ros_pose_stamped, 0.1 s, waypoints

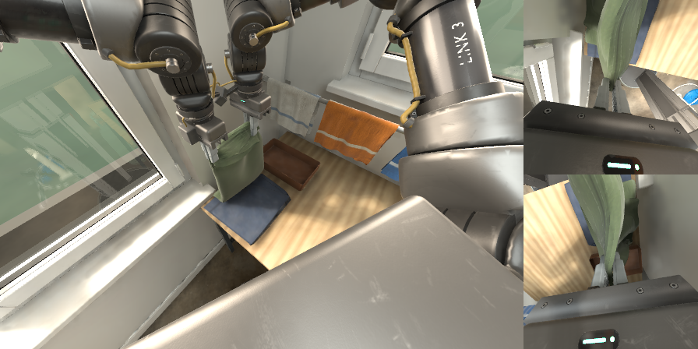R 530 -188 376, 0 0 -100, 90 43 0, 9. L 464 -47 386, 0 0 -100, -91 -43 0, 8. Base. Head -25 53. Camera 119 -31 724, 55 -26 -79, -42 -91 0
right_pose: {position: {x: 0.5303, y: -0.1878, z: 0.3756}, orientation: {x: 0.535, y: 0.845, z: -0.002, w: 0.001}}
right_gripper: {position: 0.0087}
left_pose: {position: {x: 0.4639, y: -0.0467, z: 0.3864}, orientation: {x: -0.844, y: 0.536, z: 0.001, w: 0.001}}
left_gripper: {position: 0.0078}
base: {forward: 0.0000, left: 0.0000, turn_left: 0.000}
head: {pan: -0.436, tilt: 0.918}

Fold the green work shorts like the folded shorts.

right_pose: {position: {x: 0.4960, y: -0.2010, z: 0.3766}, orientation: {x: 0.535, y: 0.845, z: -0.001, w: 0.001}}
right_gripper: {position: 0.0056}
left_pose: {position: {x: 0.4296, y: -0.0601, z: 0.3872}, orientation: {x: -0.845, y: 0.535, z: 0.000, w: 0.001}}
left_gripper: {position: 0.0068}
base: {forward: 0.0005, left: 0.0000, turn_left: 0.000}
